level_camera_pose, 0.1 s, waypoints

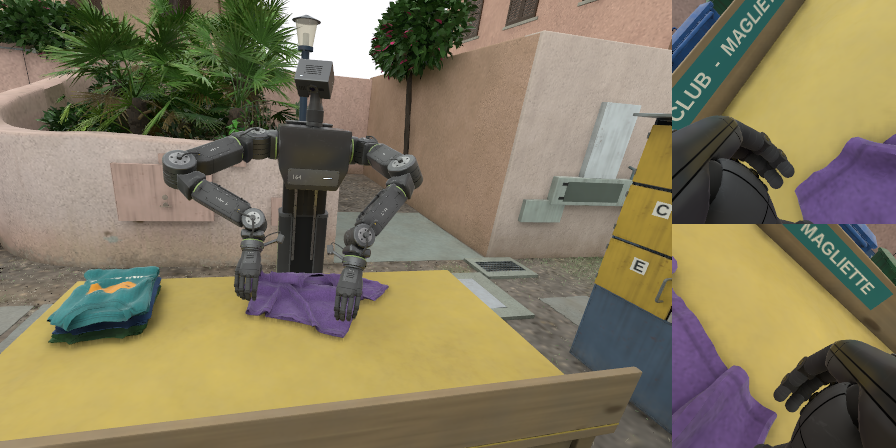R -195 495 804, 0 100 -2, 7 -2 -100, 36, tips 13 15 104, 18 64 105, 4 64 105, -11 64 102, -23 65 92. L 51 493 735, -1 100 -2, 22 2 97, 35, tips 13 -15 104, 18 -63 105, 4 -63 105, -11 -63 102, -23 -65 91. Base. Camera 1329, 2 32 95, 100 -7 0
R451624451500600498507498400036t500500500i500500500m500500500r500500500l500500500 L513623434499600498522502597035t500500500i500500500m500500500r500500500l500500500 B500500500

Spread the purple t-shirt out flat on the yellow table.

R451626451500600498507498400036i500499500l500499500 L513625434499600498522502597036i499500500l500501501
